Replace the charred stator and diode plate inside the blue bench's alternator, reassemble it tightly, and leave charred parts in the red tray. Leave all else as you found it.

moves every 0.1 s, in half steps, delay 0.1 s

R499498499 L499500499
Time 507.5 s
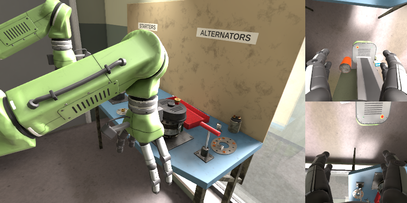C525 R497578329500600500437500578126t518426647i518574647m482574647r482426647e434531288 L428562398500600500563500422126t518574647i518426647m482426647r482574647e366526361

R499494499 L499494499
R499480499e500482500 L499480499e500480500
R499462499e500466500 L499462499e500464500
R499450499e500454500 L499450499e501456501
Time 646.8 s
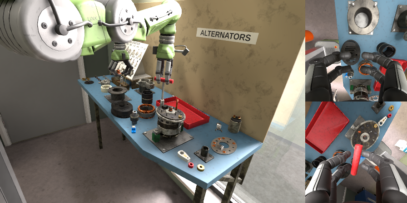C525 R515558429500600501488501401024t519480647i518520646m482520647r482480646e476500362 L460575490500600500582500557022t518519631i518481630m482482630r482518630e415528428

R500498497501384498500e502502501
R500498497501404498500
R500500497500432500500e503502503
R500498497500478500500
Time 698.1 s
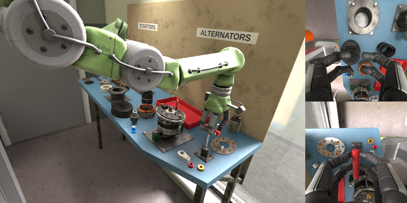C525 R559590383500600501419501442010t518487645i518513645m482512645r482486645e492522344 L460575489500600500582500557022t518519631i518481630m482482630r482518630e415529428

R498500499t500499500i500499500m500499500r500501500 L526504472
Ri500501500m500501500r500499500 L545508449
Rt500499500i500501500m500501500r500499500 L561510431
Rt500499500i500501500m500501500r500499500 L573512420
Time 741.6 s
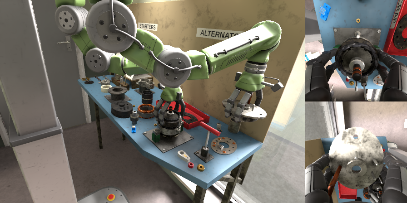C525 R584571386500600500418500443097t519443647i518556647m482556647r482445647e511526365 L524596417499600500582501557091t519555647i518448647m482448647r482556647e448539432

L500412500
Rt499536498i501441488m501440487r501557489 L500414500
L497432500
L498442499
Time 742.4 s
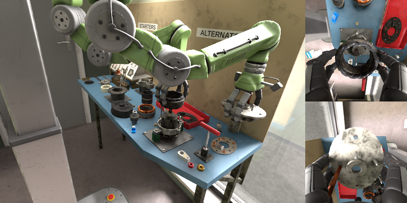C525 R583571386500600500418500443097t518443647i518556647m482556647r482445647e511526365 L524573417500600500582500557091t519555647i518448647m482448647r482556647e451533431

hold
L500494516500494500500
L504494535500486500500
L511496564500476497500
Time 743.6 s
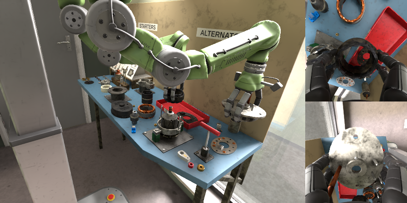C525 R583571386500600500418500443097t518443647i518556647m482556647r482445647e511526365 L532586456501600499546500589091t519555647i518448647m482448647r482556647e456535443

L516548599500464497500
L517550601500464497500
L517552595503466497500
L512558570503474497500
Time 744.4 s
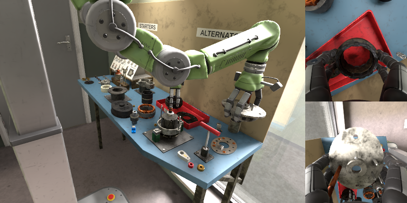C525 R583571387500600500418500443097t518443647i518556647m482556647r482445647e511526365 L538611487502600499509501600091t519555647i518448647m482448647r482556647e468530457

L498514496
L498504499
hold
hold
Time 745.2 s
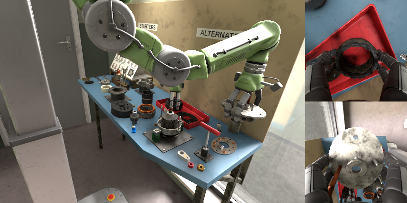C525 R583571386500600500418500443097t518443647i518556647m482556647r482445647e511526365 L539615488503600500508500600091t519555647i518448647m482448647r482555647e470528457

L493504499t500501500i500499500r500501500
Lt500501500i500498500m500498500r500501500
Lt500501500i500498500m500498500r500501500
Lt500506499i500495500m500495500r500505500
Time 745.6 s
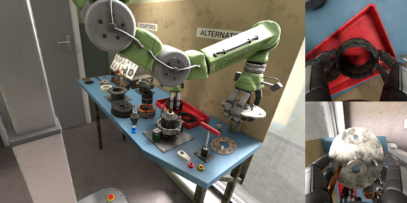C525 R583571386500600500418500443097t518443647i518556647m482556647r482445647e511526365 L539615487503600500509500600097t519558647i518445647m482445647r482558647e469529457

Lt500509500i500490500m500489500r500511500
Lt500507500m500491500r500509500
L497494497t499502500i500495500m500495500r500504500
L498484499r500498500
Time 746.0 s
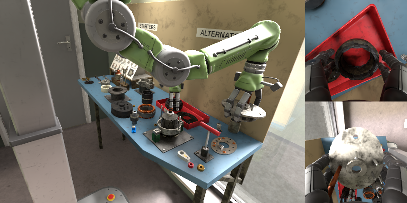C525 R583571386500600500418500443097t518443647i518556647m482556647r482445647e511526365 L539615487503600500509499600113t519566647i518437647m482436647r482567647e469529457

L497472500r500497500
L491460498500504500500
L481458492500514500500
L457468477502544501500
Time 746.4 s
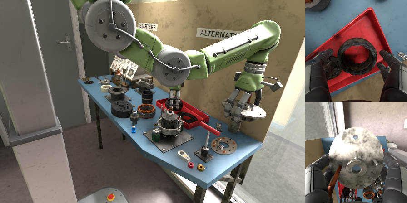C525 R583571386500600500418500443097t518443647i518556647m482556647r482445647e511526365 L538610487504600500509499600113t518565646i518436647m482435647r482565647e467530456

L430482462500572503500
L411494451502590504500
L405498449503598503500
L402502446502602501500
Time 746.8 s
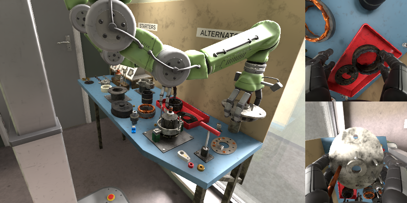C525 R583571386500600500418500443097t518443647i518556647m482556647r482445647e511526365 L526606480503600500551499586113t518565646i518436647m482435647r482565647e453537450

L403504447500602503500
R497496500 L409506450502596504500
L417506456500586503500
L436508467500564503500
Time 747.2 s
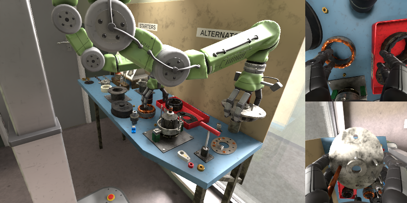C525 R583571386500600500418500443097t518443647i518556647m482556647r482445647e511526365 L507606470501600500595498531113t518565646i518436647m482435647r482565647e434542441

L458508478500542503500
L481504489499522502500
hold
L497500500
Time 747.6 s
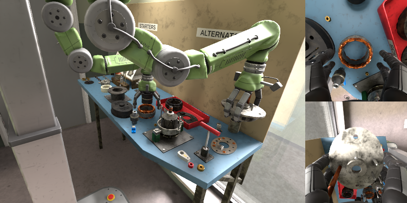C525 R583571386500600500418500443097t518443647i518556647m482556647r482445647e511526365 L498607465500600500600500497113t518565646i518436647m482435647r482565647e425542437

hold
hold
hold
L496508502
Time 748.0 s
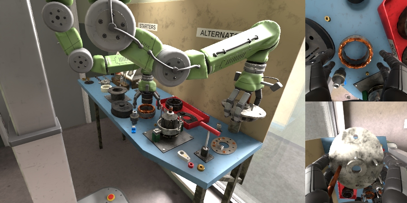C525 R583571386500600500418500443097t518443647i518556647m482556647r482445647e511526365 L498608465500600500600500497113t518565646i518436647m482435647r482565647e425542437

L495520506
L495526506
L497524503501500498500
L497522500
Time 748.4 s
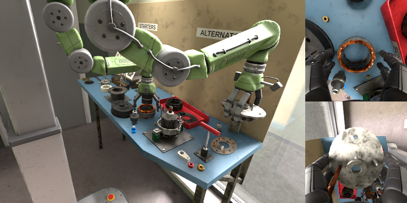C525 R583571386500600500418500443097t518443647i518556647m482556647r482445647e511526365 L497612465500600500600500497113t518565646i518436647m482435647r482565647e425543438

L498520499
L498512499
hold
hold
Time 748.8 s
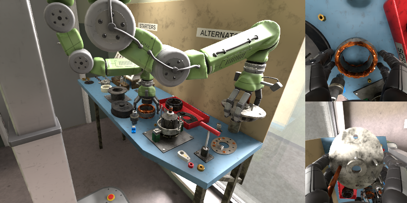C525 R583571386500600500418500443097t518443647i518556647m482556647r482445647e511526365 L497615465500600500600500497113t518565646i518436647m482435647r482565647e425543438

Lt500497500i500502500m500502500r500498500
Lt500492500i500508500m500508500r500492500
Lt500489500i500511500m500512500r500489500
Lt500490500i500511500m500511500r500489500
Lt500493500i500511500m500511500r500489500
Lt500500502i500509501m500509501r500491501
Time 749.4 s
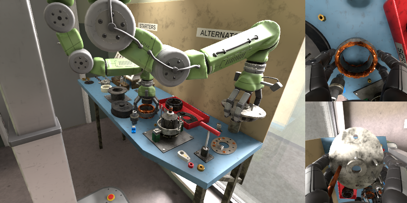C525 R583571386500600500418500443097t518443647i518556647m482556647r482445647e511526365 L497615465500600500600500497096t518556646i518444647m482445647r482556647e425543438

Lt500483501i500532498m500532498r500468498
Lt500467498i500553490m500552490r500447490
L497498500t500460495i500559485m500558485r500440485
L497488500r500440485
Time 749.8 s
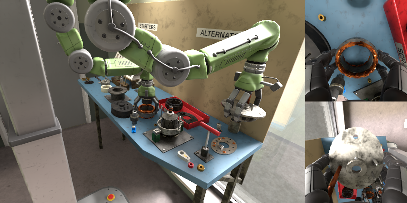C525 R583571386500600500418500443097t518443647i518556647m482556647r482445647e511526365 L497615465500600500600500497092t519555647i518447647m482448647r482555647e425543437

L498476499m500556485
L503456497
L506438490500498500500
L516412472500494500500
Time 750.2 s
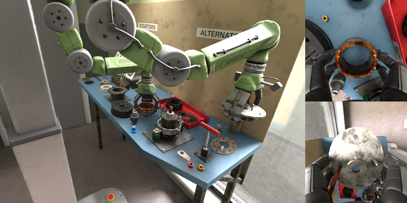C525 R583571387500600500418500443097t518443647i518556647m482556647r482445647e511526365 L497610465500600500600500497091t519555647i518447647m482448647r482554647e425543437

L526400451500492500500
L533394439500490500500
L534400432500490500500
L538404430500488500500
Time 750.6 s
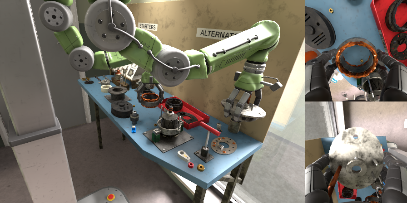C525 R583571386500600500418500443097t518443647i518556647m482556647r482445647e511526365 L503591455500600501600500504091t519555647i518447647m482448647r482554647e427540438

L540412424500488500500
L546430414498486499500
L551450402498484499500
L555470395500482500500
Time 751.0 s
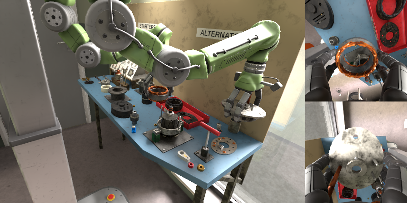C525 R583571386500600500418500443097t518443647i518556647m482556647r482445647e511526365 L512576439500600501599500513091t519555647i518447647m482448647r482554647e436536437

L554486396500482500500
Ri501441488m501440487r501557489 L544520414498486499500
Ri501441488m501440487r501557489 L532546438498490499500
Ri501441488m501440487r501557489 L514554468
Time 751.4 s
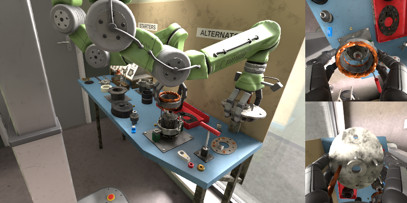C525 R583571386500600500418500443097t518443647i518556647m482556647r482445647e511526365 L523578419499600501597500524091t519555647i518447647m482448647r482554647e448535432

Ri501441488m501440487r501557489 L502540491
Ri501441488m501440487r501557489 L496520502497500497500
Ri501441488m501440487r501557489
Ri501441488m501440487r501557489
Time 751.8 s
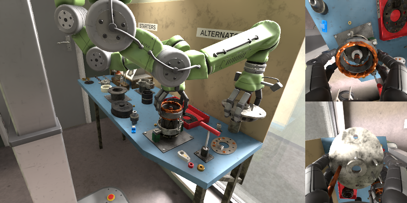C525 R583571386500600500418500443097t518443647i518556647m482556647r482445647e511526365 L524586416500600500597500526091t519555647i518447647m482448647r482554647e449538431

Ri501441488m501440487r501557489 L497496500
Ri501441488m501440487r501557489
Ri501441488m501440487r501557489 L497494500
Ri501441488m501440487r501557489 L497494500
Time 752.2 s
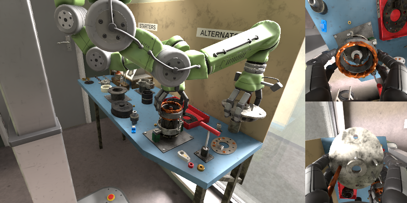C525 R583571386500600500418500443097t518443647i518556647m482556647r482445647e511526365 L524586416500600500597500526091t519555647i518447647m482448647r482554647e449538431

Ri501441488m501440487r501557489 L496502502
Ri501441488m501440487r501557489 L496512502
Ri501441488m501440487r501557489 L496518502t499462495i501557485m501556485r501440485
Ri501441488m501440487r501557489 L497518500501498498500
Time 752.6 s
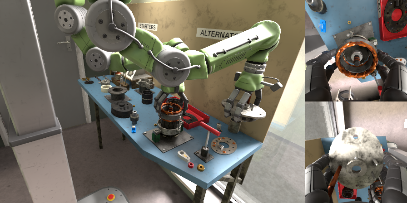C525 R583571386500600500418500443097t518443647i518556647m482556647r482445647e511526365 L524589417500600500597500526091t519555647i518447647m482448647r482554647e449538431

Ri501441488m501440487r501557489 L497518500501490498500i501557485m501556485r501440485
Ri501441488m501440487r501557489 L497516500500482497500i501557485m501556485r501440485
Ri501441488m501440487r501557489 L494520500500474500500i501558485m501557485r501440485
Ri501441488m501440487r501557489 L494522500500476500500i501558485m501556485r501440485
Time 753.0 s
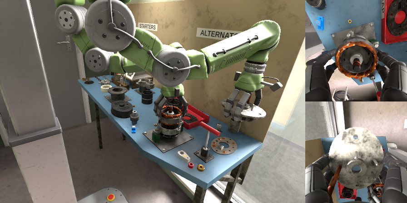C525 R583571386500600500418500443097t518443647i518556647m482556647r482445647e511526365 L524593417501600501594499534091t519554647i518447647m482448647r482554647e448539431

Ri501441488m501440487r501557489 L497524500500498500500i501558485m501556485r501440485
Ri501441488m501440487r501557489 L496524502500524500500i501557485m501556485r501440485
Ri501441488m501440487r501557489 L494524500500546500500i501558485m501556485r501440485
Ri501441488m501440487r501557489 L494524500500552500500i502558485m502557485r501440485
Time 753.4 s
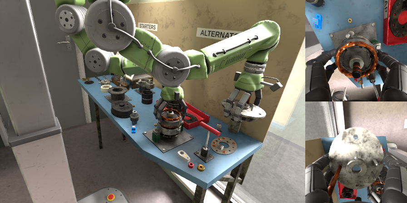C525 R583571386500600500418500443097t518443647i518556647m482556647r482445647e511526365 L524597416501600501595499530091t519554647i518447647m482448647r482554647e448539431

Ri501441488m501440487r501557489 L496522502500526500500i502558485m502557485r502440485
Ri501441488m501440487r501557489 L496520502500494500500i502558485m502557485r502440485
Ri501441488m501440487r501557489 L494520500500468500500i502558485m502557485r502440485
Ri501441488m501440487r501557489 L494522500500460500500i502558485m502557485r502441485
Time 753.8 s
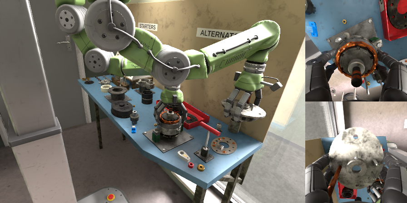C525 R583571386500600500418500443097t518443647i518556647m482556647r482445647e511526365 L524600417501600501598499519091t519554647i518447647m482448647r482554647e448540431

Ri501441488m501440487r501557489 L494526500500480500500
Ri501441488m501440487r501557489 L494530500500506500500
Ri501441488m501440487r501557489 L494530500502514501500
Ri501441488m501440487r501557489
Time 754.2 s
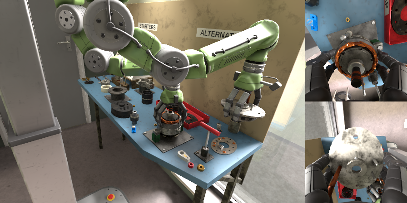C525 R582571386500600500418500443097t518443647i518556647m482556647r482445647e511526365 L525600416501600500596499528091t519554647i518446646m482448647r482553647e448540432

Ri501441488m501440487r501557489 L493530502
Ri501441488m501440487r501557489
Ri501441488m501440487r501557489 L493534502t499472499i500546493m500545492r500455493
Ri501441488m501440487r501557489 L493528502t500490501i500516501m500516501r500484501
Ri501441488m501440487r501557489 L492518501t500501500i500500501m500500501r500501500
Ri501441488m501440487r501557489 L492510501t500502500i500499501m500500501r500501501
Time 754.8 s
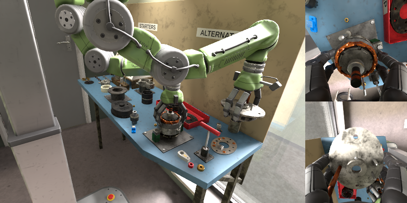C525 R582571386500600500418500443097t518443647i518556647m482556647r482445647e511526365 L525600416501600500596499526092t519554647i518445646m482447646r482553647e449540431

Ri501441488m501440487r501557489 L492502501i500499500m500499500r500502500
Ri501441488m501440487r501557489 L493498502t500502500i500499500m500499500r500501500
Ri501441488m501440487r501557489 L492496501t500506500i500496500m500495500r500505500
Ri501441488m501440487r501557489 Lt499510500i500489500m500489500r500510500
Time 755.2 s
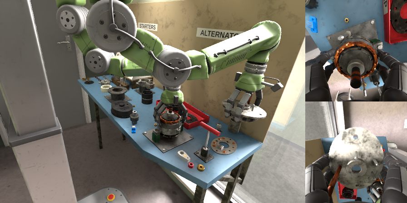C525 R584572386500600500418500443097t518443647i518556647m482556647r482445647e511526365 L525600416500600501597499526098t519556647i518443647m482444647r482556647e448540431

Ri501441488m501440487r501557489 L494498500t499508500i500491500
Ri501441488m501440487r501557489 Lt499503500i500496500m500495500r500504500
Ri501441488m501440487r501557489 L499498502i500501500
Ri501441488m501440487r501557489 L497486500
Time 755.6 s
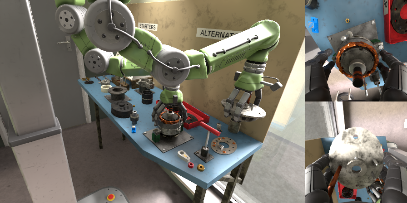C525 R583571386500600500418500443097t518443647i518556647m482556647r482445647e511526365 L524600417501600501597499526116t519566647i518434647m482434647r482565647e448540432

R496496502i501441488m501440487r501557489 L497472500
R484498507i501441488m501440487r501557489 L495460503
R467498514i501441488m501440487r501557489 L494456513
R443502528i501441488m501440487r501557489 L489458541
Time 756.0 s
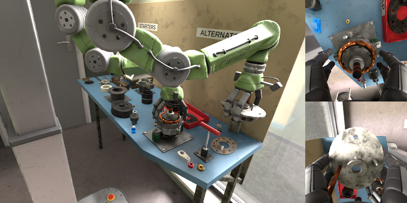C525 R583571387500600500418500443097t518443647i518556647m482556647r482445647e510526365 L524595417501600501597499526114t518565647i518435647m482435647r482565647e448539432

R425504539500500500500i501441488m501440487r501557489 L482464571
R412508546i501441488m501440487r501557489 L480470593
R405508548i501441488m501440487r501557489 L479474603
R402510548500500503500i501441488m501440487r501557489 L478476604
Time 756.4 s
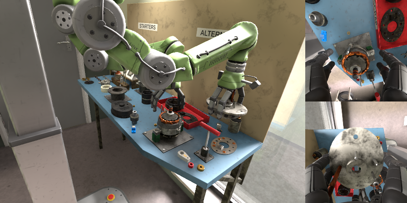C525 R569573394500600500418500443097t518443647i518556647m482556647r482445647e500530364 L521587429501600500597499526114t518565647i518435647m482435647r482565647e445539435

R403510549i501441488m501440487r501557489 L478476604
R403510549i501441488m501440487r501557489 L479474603
R403510549i501441488m501440487r501557489 L479474603
R402510548i501441488m501440487r501557489 L477476601
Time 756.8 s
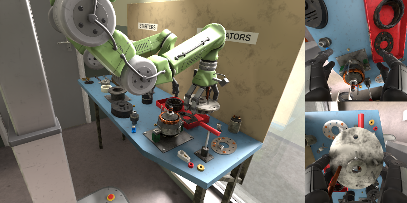C525 R549575404500600500418500443097t518443647i518556647m482556647r482445647e488532362 L517582451501600500597499526114t518565647i518435647m482435647r482565647e442538440

R405512548500500503500i501441488m501440487r501557489 L479476603502500501500
R414522543i501441488m501440487r501557489 L480476598
R431534536i501441488m501440487r501557489 L481478588
R456540521i501441488m501440487r501557489 L486482567
